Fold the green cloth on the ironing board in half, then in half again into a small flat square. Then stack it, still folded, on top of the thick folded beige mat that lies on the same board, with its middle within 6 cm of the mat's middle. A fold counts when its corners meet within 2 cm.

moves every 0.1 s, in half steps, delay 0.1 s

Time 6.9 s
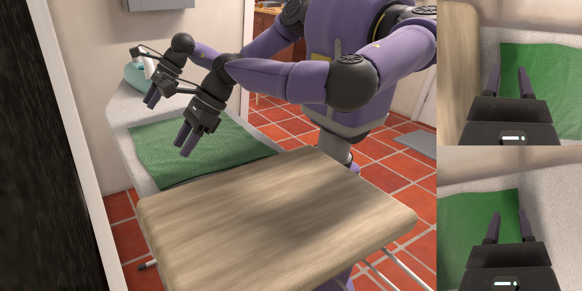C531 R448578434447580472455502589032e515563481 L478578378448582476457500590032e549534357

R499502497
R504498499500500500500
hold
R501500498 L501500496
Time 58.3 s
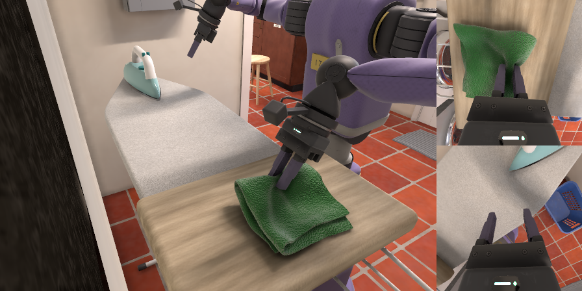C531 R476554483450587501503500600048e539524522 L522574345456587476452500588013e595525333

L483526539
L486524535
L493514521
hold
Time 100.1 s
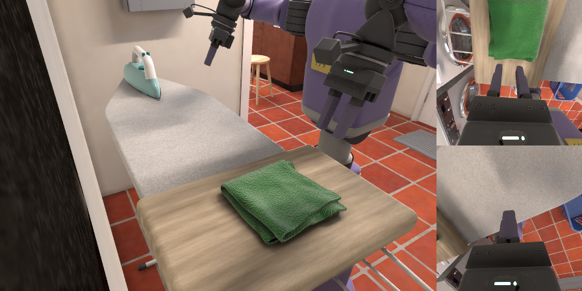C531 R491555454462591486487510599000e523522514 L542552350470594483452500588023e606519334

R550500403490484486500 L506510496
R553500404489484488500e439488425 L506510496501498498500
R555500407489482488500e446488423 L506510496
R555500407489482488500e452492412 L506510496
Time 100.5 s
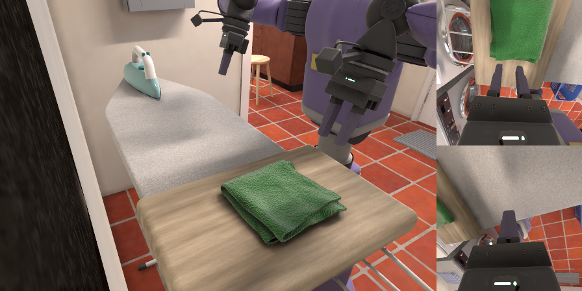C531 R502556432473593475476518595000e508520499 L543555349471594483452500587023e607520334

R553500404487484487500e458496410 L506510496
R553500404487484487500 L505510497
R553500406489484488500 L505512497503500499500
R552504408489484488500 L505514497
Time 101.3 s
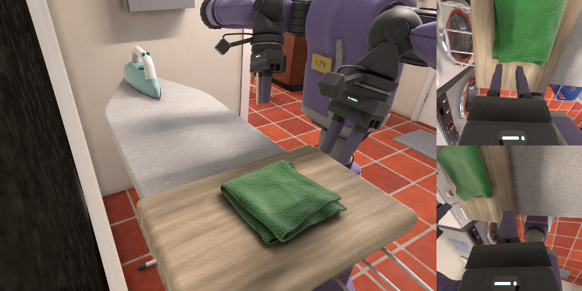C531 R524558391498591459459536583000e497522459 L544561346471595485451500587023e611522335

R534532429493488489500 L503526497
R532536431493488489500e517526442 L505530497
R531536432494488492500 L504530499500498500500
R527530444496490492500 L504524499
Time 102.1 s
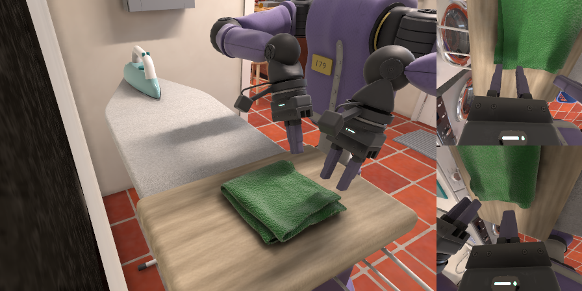C531 R536571365517588456452546574000e504532437 L545572344473595485450500586023e612525335

hold
hold
hold
R499498502 L501498504
L500498506
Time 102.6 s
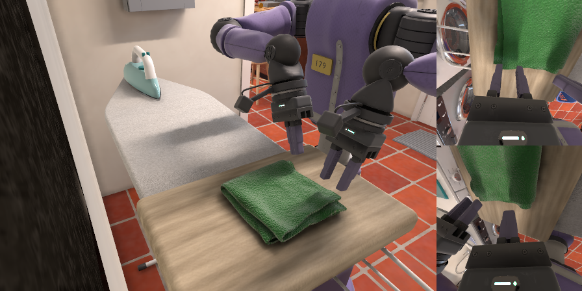C531 R536571365517588456452547574000e504532437 L545572344474595485450500586023e612525335

R499498504
hold
hold
hold
R503518499 L497512501
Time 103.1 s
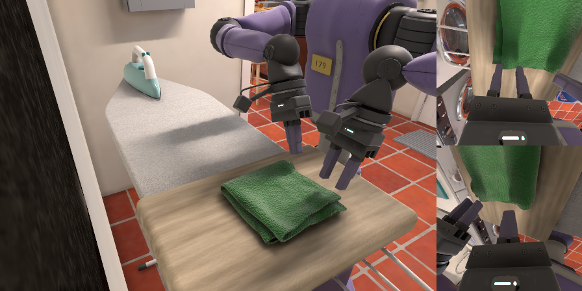C531 R535571365517588456452547574000e504532437 L545572344474595485450500586023e611525335

R502536494 L496528501
R502536494 L496530499
R501528498 L498522499
R499524502 L501520503
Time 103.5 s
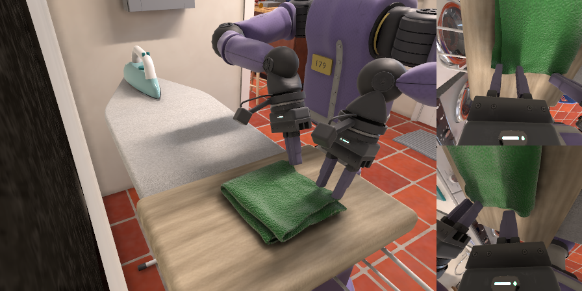C531 R536577363517588456452546574000e505535436 L544577344474595485450500586023e610526335

R501520504 L501518504
R501512503 L501510504
R501504503
R501504503500498500500
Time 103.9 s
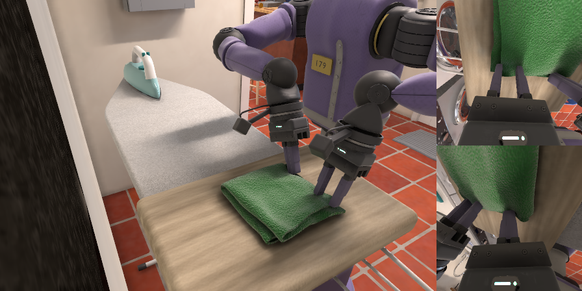C531 R536581363517588455452547574000e506537436 L544581344474595485450500586023e610527335

R501504503
hold
hold
R503492505
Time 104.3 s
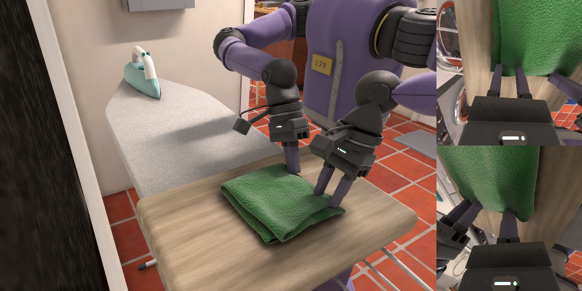C531 R536581363517588455451547573000e506537436 L544581344473595485450500586023e610527335

R503482505501500498500
R506486506501498496500 L501500503
R508496507504498495500
R506510506
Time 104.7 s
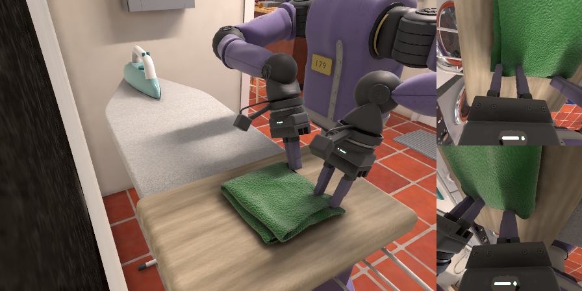C531 R536579363519588456451547573000e505536436 L544581344473595485450500586023e610527335

R503518505
R501512504
hold
hold
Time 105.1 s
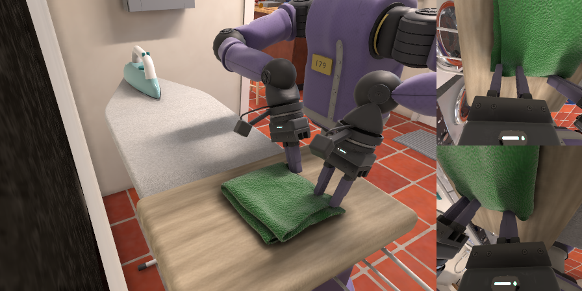C531 R537582364520588457452547574000e506538436 L544581344473595485450500586023e610527335

R501502503 L501502503500500500490
L501502504500500500490
L501502504498500499490
L499502504498500499493
L499500502500500500495
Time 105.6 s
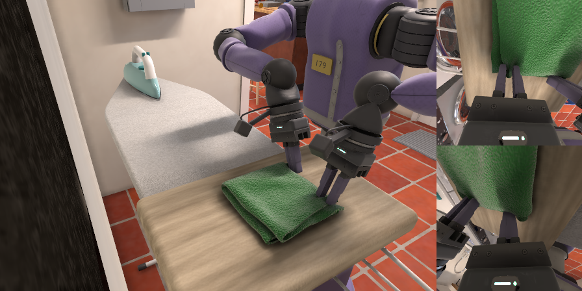C531 R537582364520588457452547574000e506538436 L544581344473595485450500586011e610527335

L501500503
hold
hold
hold
L500496500
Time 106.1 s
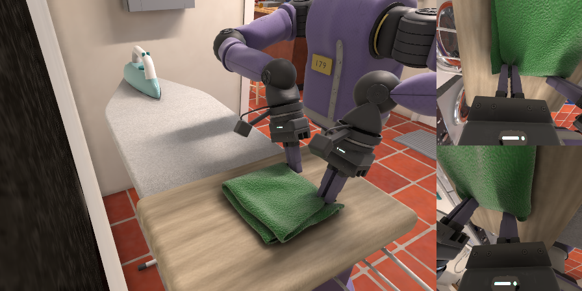C531 R537582364520588457452547574000e506538436 L544581344473595485450500586005e610527335

L499490496
L501492492
L501496490
L500498494
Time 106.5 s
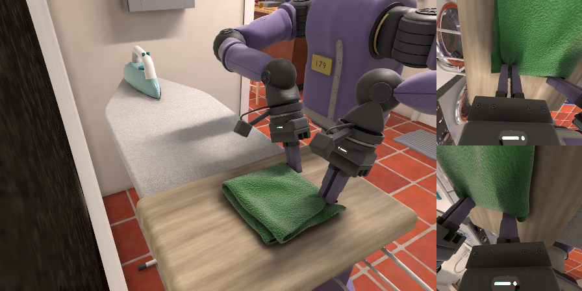C531 R537582364520588457452547574000e506538436 L544580343473595485450500586005e610526335

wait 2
L501498503
hold
L503498499
L502500494
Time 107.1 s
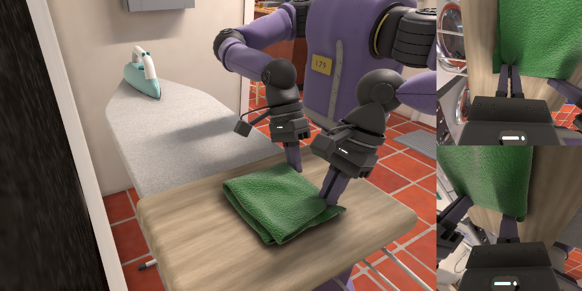C531 R537582364520588457452547574000e506538436 L544580342473595485450500586005e610526335

L502500494
L502500494
hold
hold
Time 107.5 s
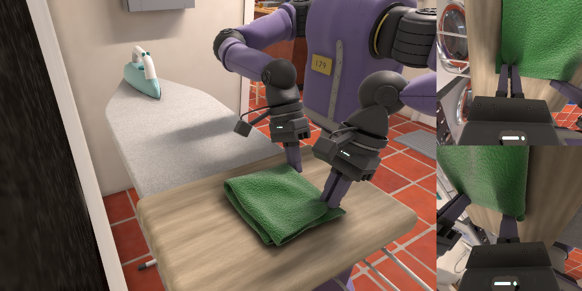C531 R537582364520588457452547574000e506538436 L544580340473595485450500586005e611526335

hold
L501498503500500500512
hold
hold
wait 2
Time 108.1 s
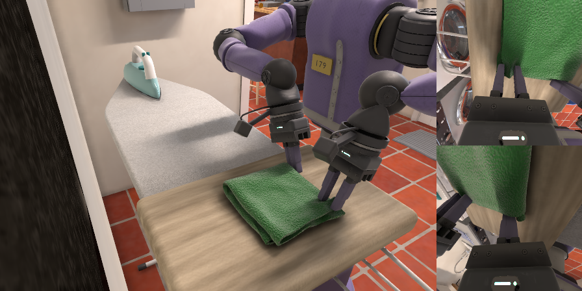C531 R537582364520588457452547574000e506538436 L544580340473595485450500586017e611526335

hold
L501492503
L503478503
L505468504
L507464504
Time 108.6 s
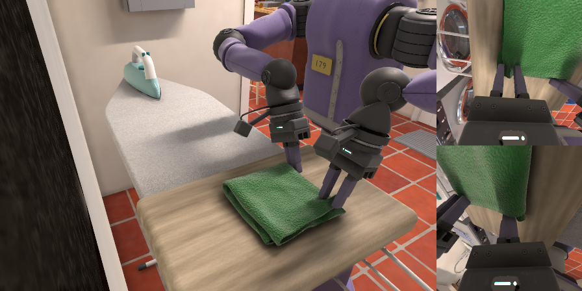C531 R537582364520588457452547574000e506538436 L544578340473595485450500586017e612526335

L508458507497500501500
L511446510497500503500
L513444513497500503500
L511452512499500504500
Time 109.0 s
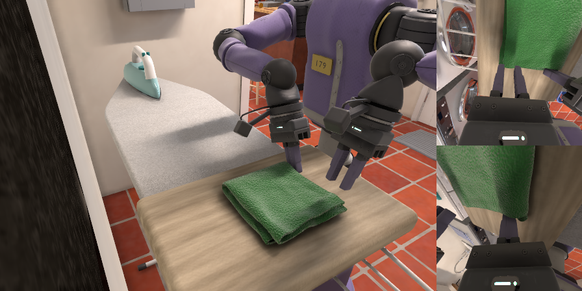C531 R537582364520588457452547574000e506538436 L546568341472595484450500586017e614524336

L506466508
hold
hold
hold
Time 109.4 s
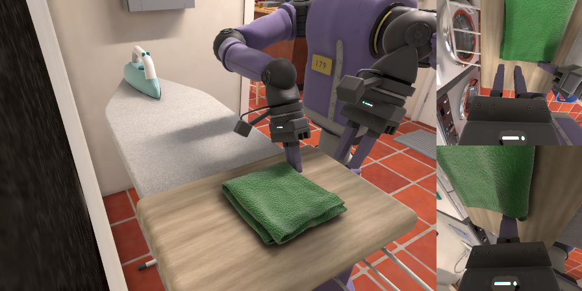C531 R537582364520588457452547574000e506538436 L548561342470594483450499586017e615523336

L503498503
hold
hold
R501496504
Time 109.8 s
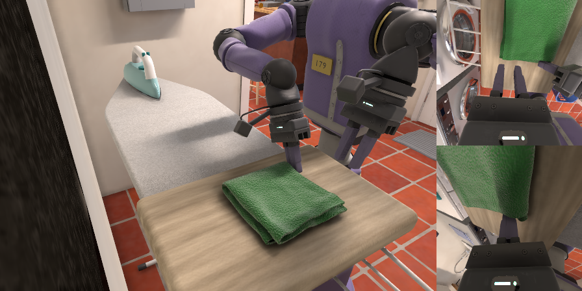C531 R537582364520588457452547574000e506538436 L548561342470594483450500586017e616523337

R503490505
R506482508499500502500
R506474513497502503500 L501498504
R506470515497502503500
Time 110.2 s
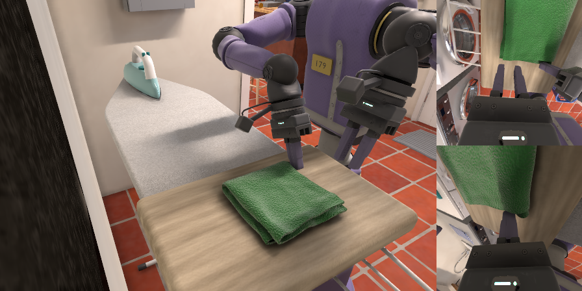C531 R537579365519588457451547574000e505537436 L548561342471594483450499586017e616523337

R508472515
R505482510499502502500
hold
hold
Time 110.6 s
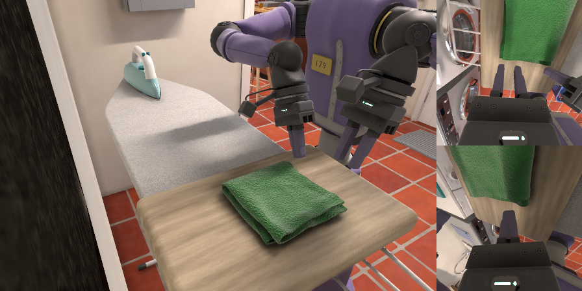C531 R538574367517588455452547574000e504534438 L548561342470594483450500586017e616523337

hold
R491482520501504504540
R479462537501508509540
R468448552502512513540
R459442560502514518540
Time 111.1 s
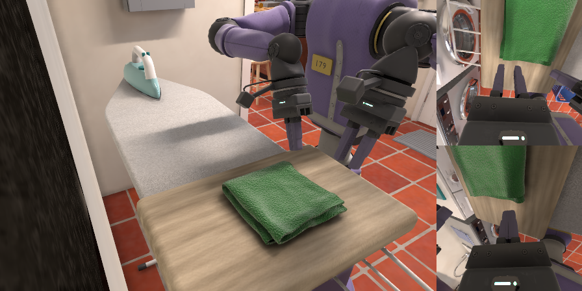C531 R536572369514588455452545575000e502531441 L548561342470594483450499586017e616523337

R451446566506512521540e484448547
R443456569508508522500
R436468571509506522500
R430478569509502522500
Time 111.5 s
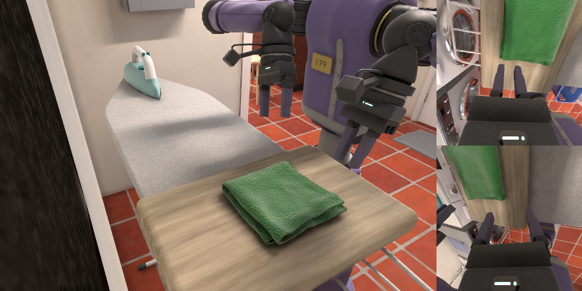C531 R525559384496590457453536581060e498521452 L548561342471594483450500586017e616522337

R428486571511500523500
R426492570513500523500
R424494569513498523500
R424494569511498523500
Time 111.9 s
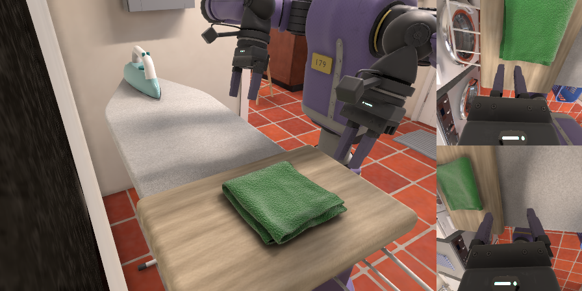C531 R509556398480591464449521583060e497518467 L548561342470594483450499586017e616523337

R426494570511498523500
R429494567512498521500
R442494554511500518500
R459496539508500513500
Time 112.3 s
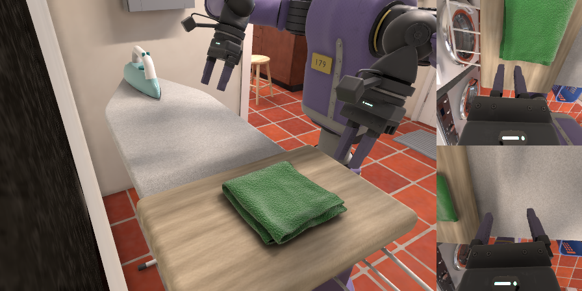C531 R495555411468590470445508583060e500518481 L548561342470594483450499586017e616523337

R480496523
R495498509501500503500
hold
hold
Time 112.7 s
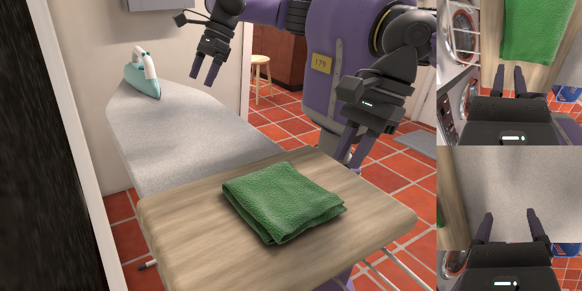C531 R487554418461589474445500583060e501518486 L548561342471594483450500586017e616523337

R494498523499506502500 L503494486497504501540
R484498547499512502500 L505488468496508505540
R478498564499518502500 L505482455497512508540
R475500576499522502500 L505480447497514508540
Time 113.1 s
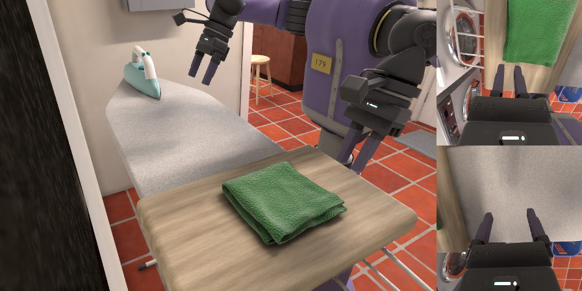C531 R485554422459588476449500586060e503519490 L548560339468593483452500588022e618523337

R471500579499522502500 L506478445495514509532
R471500581499522502500 L505478442495514509500
R471498581499522502500 L505480442495514509500
R472498577499522502500 L506480445496514507500
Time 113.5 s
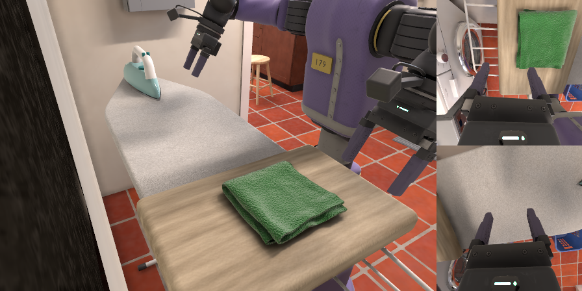C531 R479554439455587482463500593060e510521502 L549555326461591485462499593068e622523339

R479500563499518502500 L505484455496512507500
R487500546501514503500 L505488468496510505500
R493498527 L503492484
R497498509500502500500 L501496496
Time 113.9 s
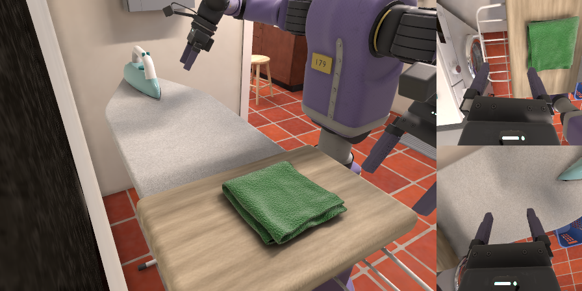C531 R474554452451587488476500597060e518522510 L549552316455589487471500596068e623523340

hold
hold
hold
hold
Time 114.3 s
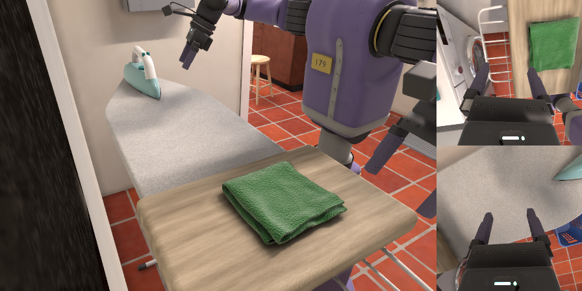C531 R473554453451587488477500597060e518522510 L549552315455588487472500596068e623523340

hold
hold
hold
hold
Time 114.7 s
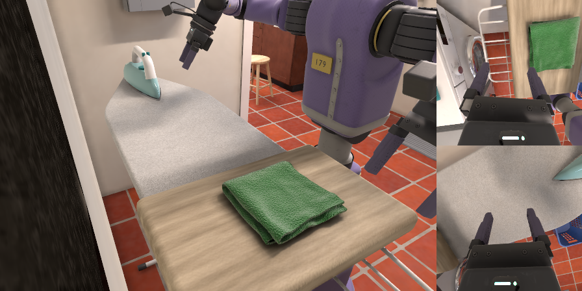C531 R473554453451587488477500597060e518522510 L549552315455588487472500596068e623523340

hold
hold
hold
hold
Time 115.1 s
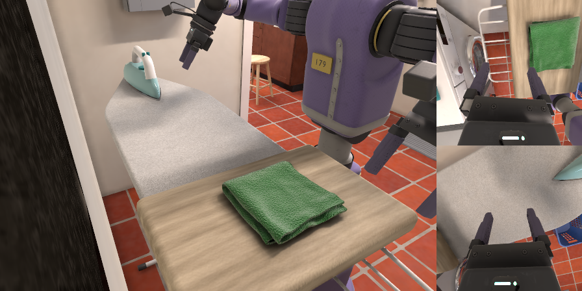C531 R473554453451587488477500597060e518522510 L549552315455588487472500596068e623523340

done
